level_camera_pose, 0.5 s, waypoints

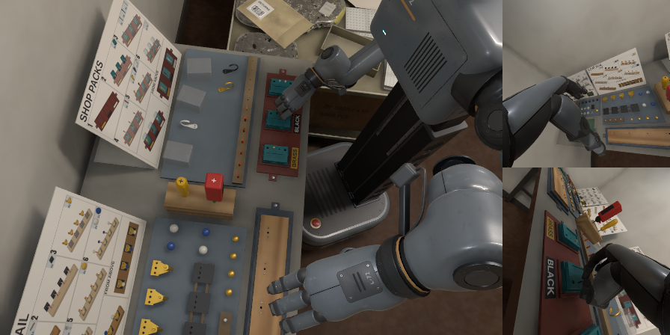R 153 1065 596, -44 90 1, -59 -28 -76, 0, tips 17 38 108, 24 50 109, 6 45 63, -14 43 57. L 120 540 43, 0 100 0, 94 0 34, 96, tips 17 13 122, 29 -106 123, 6 -107 125, -18 -107 121. Base. Camera 1097, 5 93 36, 100 -6 0
R538766399456590501441472424000t500500500i500500500m500500500r500500500 L530635261500600500594500534096t500500500i500500500m500500500r500500500 B500500500

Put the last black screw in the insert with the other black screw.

R538767399t501506498i499492494
